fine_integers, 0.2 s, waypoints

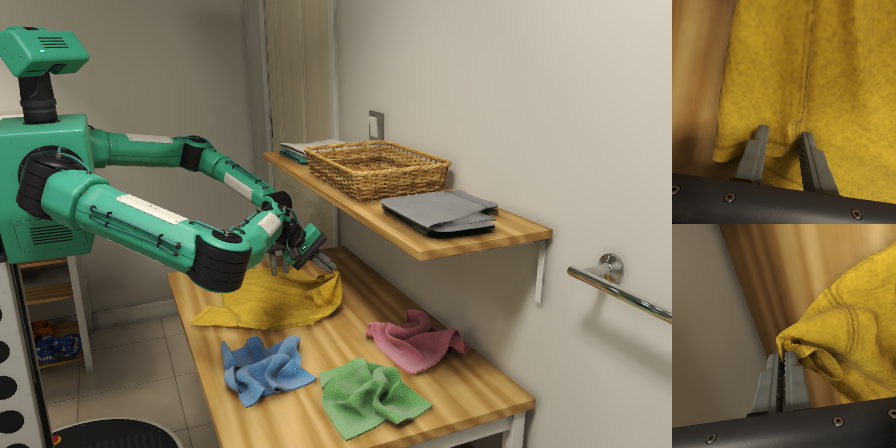R 691 -194 114, 71 -1 -70, -70 10 -71, 4. L 629 74 17, 0 0 -100, -98 -18 0, 29. Base. Camera 192 -1525 679, 35 89 -30, 93 -37 -2
69147,-19443,11383,-16506,18398,-7009,408,62882,7393,1657,24068,-20155,-27,2946,0,0,0

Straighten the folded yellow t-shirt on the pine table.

69176,-19413,11377,-16508,18396,-7015,622,63424,7472,1517,23976,-20210,-53,1410,53,-27,-1
